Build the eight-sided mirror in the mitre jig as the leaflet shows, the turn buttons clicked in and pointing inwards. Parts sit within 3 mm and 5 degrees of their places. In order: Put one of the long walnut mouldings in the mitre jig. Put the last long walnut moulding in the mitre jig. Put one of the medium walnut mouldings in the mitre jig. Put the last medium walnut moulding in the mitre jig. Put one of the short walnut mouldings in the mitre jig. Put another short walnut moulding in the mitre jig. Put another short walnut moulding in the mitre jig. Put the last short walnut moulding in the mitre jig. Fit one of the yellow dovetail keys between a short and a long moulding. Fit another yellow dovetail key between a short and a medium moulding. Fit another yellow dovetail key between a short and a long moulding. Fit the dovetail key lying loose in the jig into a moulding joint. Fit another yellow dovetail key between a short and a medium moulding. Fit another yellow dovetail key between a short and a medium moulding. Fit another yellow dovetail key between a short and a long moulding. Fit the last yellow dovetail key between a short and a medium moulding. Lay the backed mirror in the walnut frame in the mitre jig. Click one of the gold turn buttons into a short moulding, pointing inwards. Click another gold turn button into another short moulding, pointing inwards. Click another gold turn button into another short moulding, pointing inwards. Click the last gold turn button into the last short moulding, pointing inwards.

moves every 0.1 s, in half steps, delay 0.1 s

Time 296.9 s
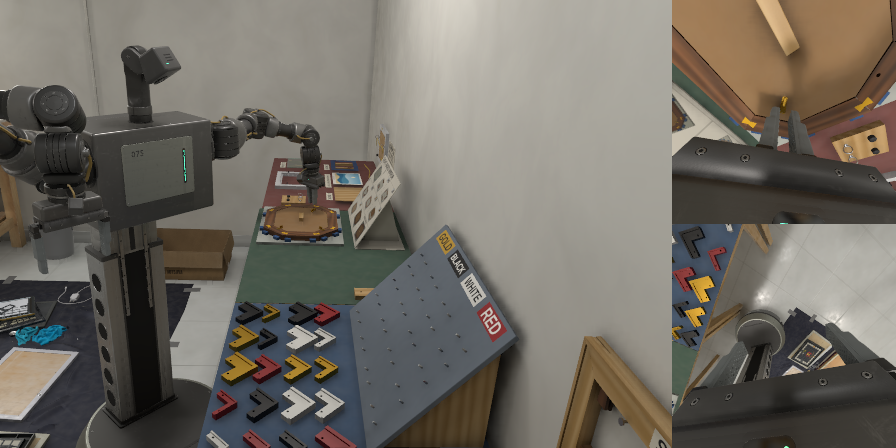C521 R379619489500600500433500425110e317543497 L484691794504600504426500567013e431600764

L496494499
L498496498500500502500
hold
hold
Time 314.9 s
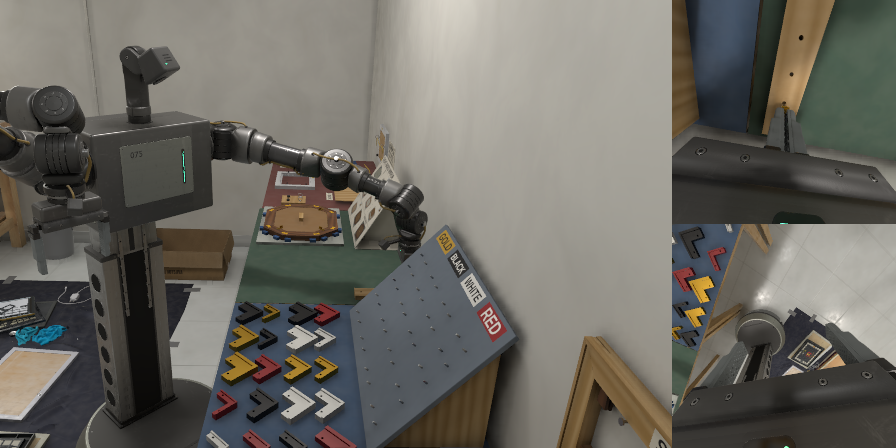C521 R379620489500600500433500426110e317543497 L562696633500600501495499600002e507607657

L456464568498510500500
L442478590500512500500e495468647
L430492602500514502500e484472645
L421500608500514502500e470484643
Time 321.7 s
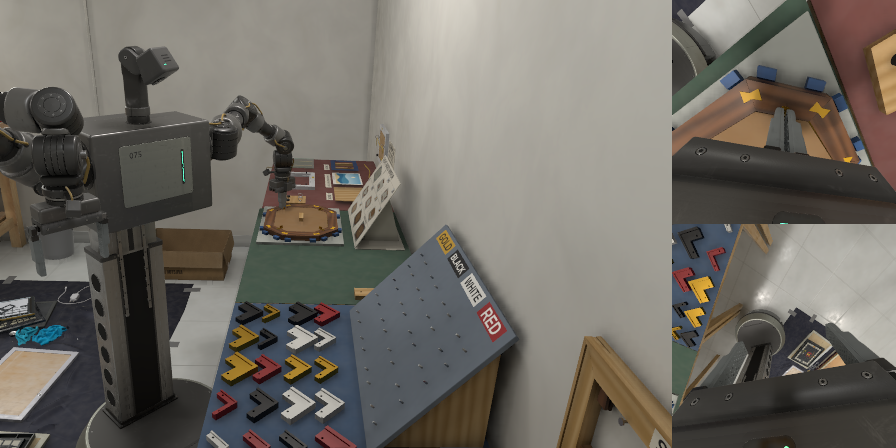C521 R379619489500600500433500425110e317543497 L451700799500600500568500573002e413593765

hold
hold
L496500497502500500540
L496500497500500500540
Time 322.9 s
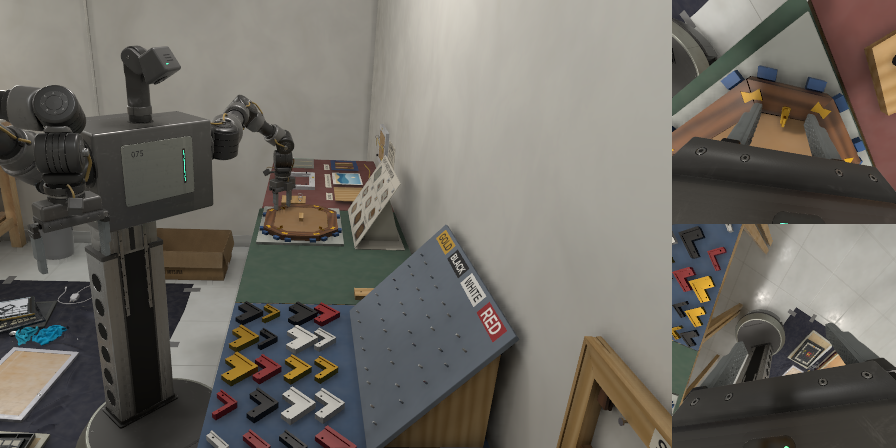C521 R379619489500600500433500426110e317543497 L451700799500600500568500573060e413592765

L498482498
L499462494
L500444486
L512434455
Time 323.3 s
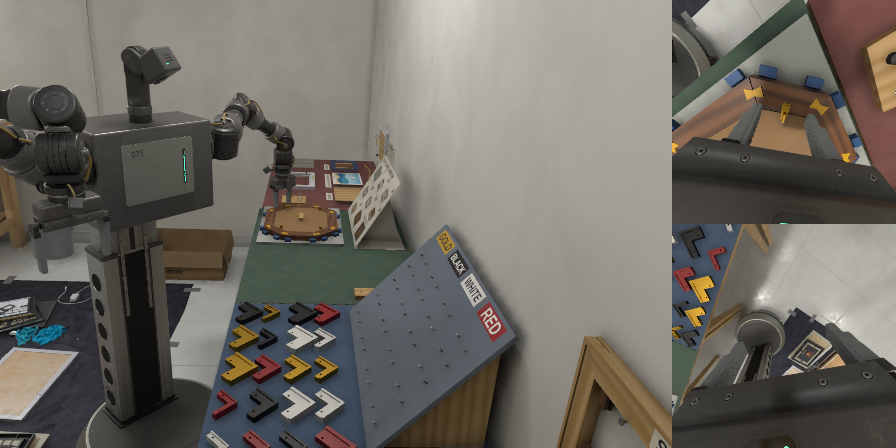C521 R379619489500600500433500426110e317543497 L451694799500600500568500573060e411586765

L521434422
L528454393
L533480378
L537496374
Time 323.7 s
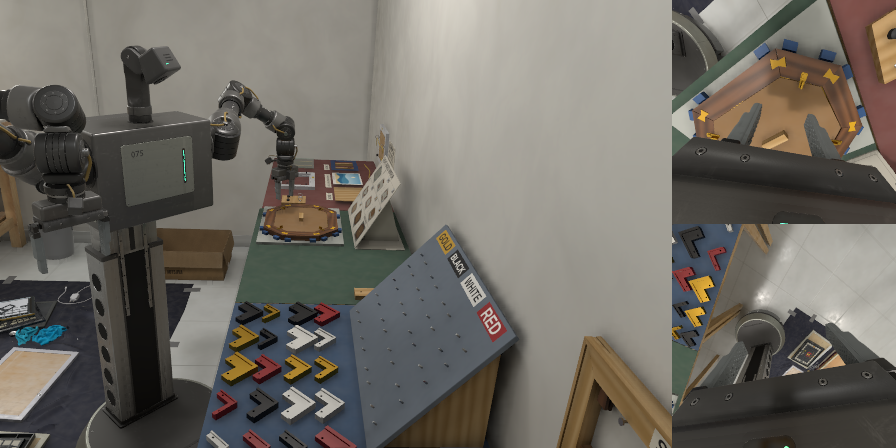C521 R378619489500600500433500426110e317543497 L456683781500600501568500573060e408578763

L537500374
L536502372e538514504
L536502372
L536500372
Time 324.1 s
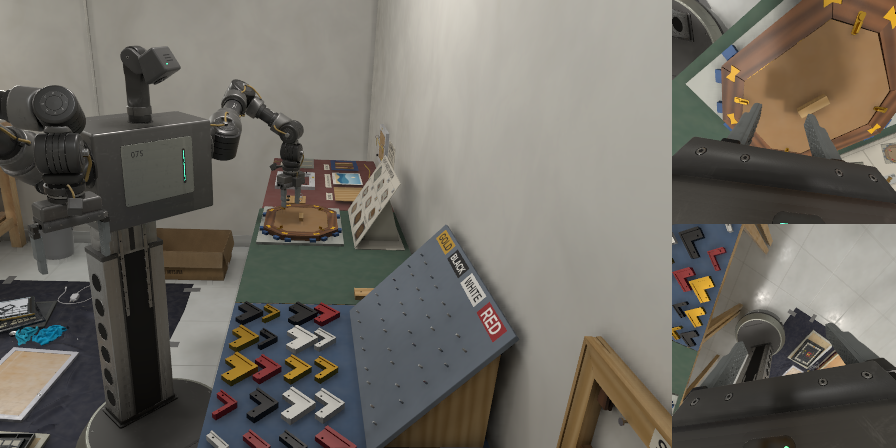C521 R379619489500600500433500426110e317543497 L465683755500600501568500573060e416579763

L536500372
L536500372e597522492
L536500374e606528485
L531500390
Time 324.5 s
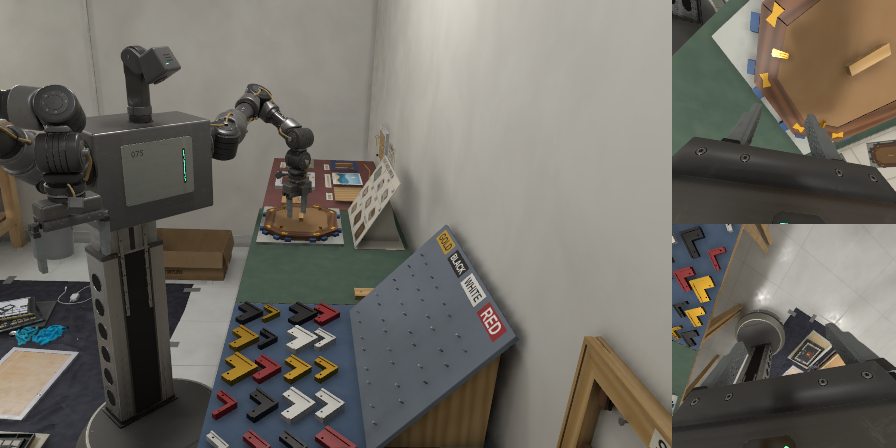C521 R379619489500600500433500425110e317543497 L473683728500600500568500573060e436583762

L524500407
L517500434
L509500461
L503500484
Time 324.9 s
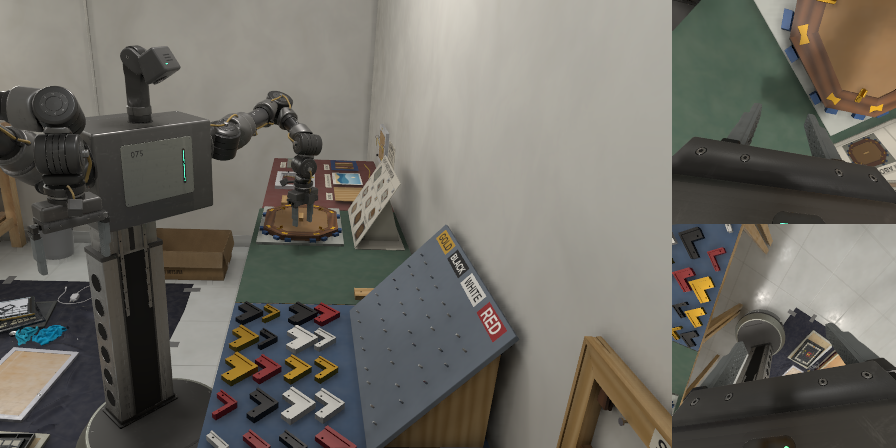C521 R379620488500600500433500426110e317543497 L478683710500600501568500573060e451586757

hold
hold
hold
hold
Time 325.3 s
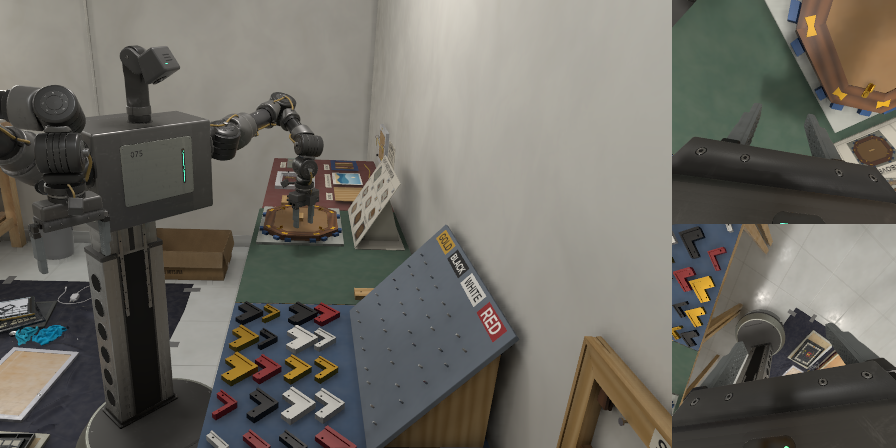C521 R379619490500600500433500425110e317543497 L478683710500600500568500573060e452587757

hold
hold
hold
hold
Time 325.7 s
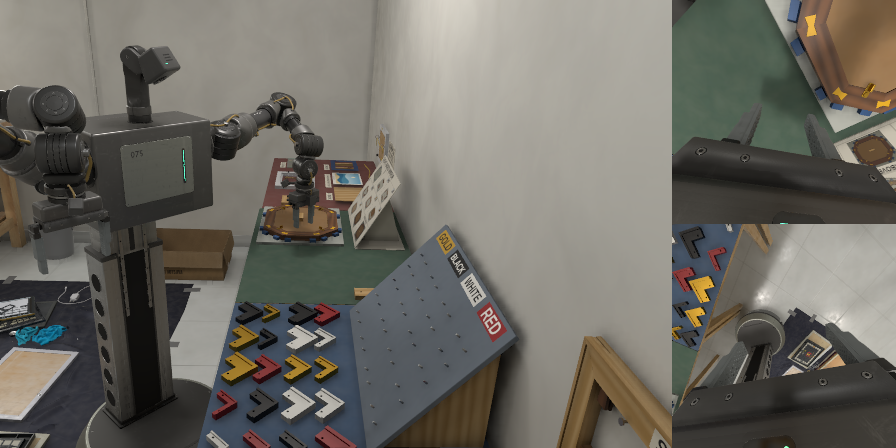C521 R379619489500600500433500426110e317543497 L478683709500600500568500573060e452587757

hold
hold
hold
hold
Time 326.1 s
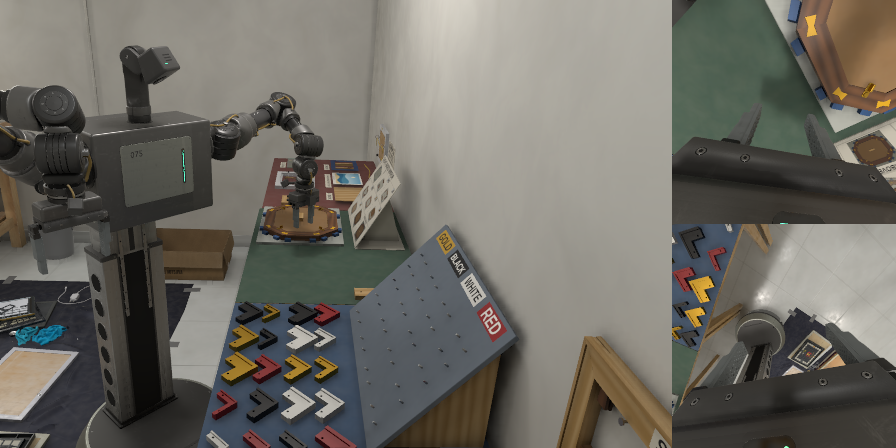C521 R379619489500600500433500426110e317543497 L478683710500600500568500573060e451587757

hold
hold
hold
hold
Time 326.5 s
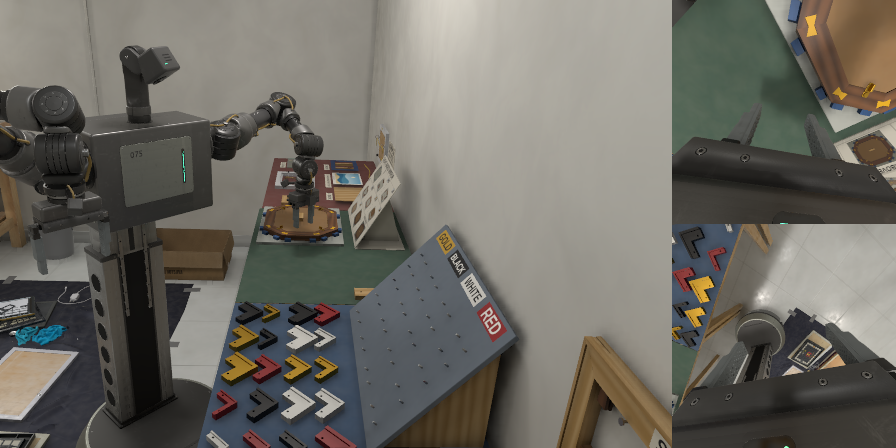C521 R379619489500600500433500426110e317543497 L478683709500600500568500573060e451587757

done
